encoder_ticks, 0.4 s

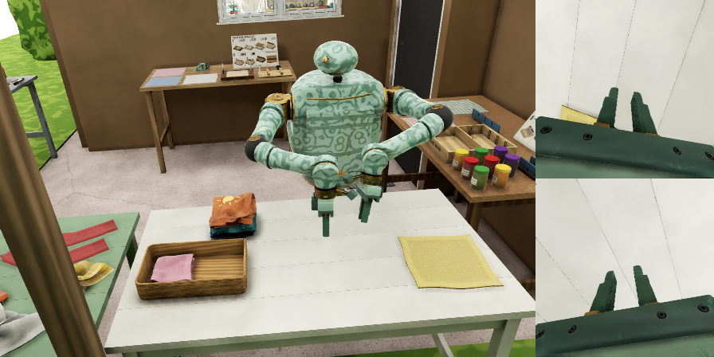R joints 90 24 -81 75 108 -106 4, 607 -142 942, 14 0 -99, 97 -19 14, 27. L joints 106 14 -107 87 107 -71 4, 552 -5 940, 24 -19 -95, -97 -1 -24, 21. Torso joints 301. Base. Camera 1678 -364 1736, -88 4 -48, 7 100 -5
3069,2323,1124,2896,3276,846,2090,27,3250,2203,828,3034,3261,1241,2090,21,301,0,0,2048

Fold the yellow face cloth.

3068,2324,1125,2894,3275,848,2087,27,3250,2200,828,3030,3262,1240,2090,21,301,-10,85,2048
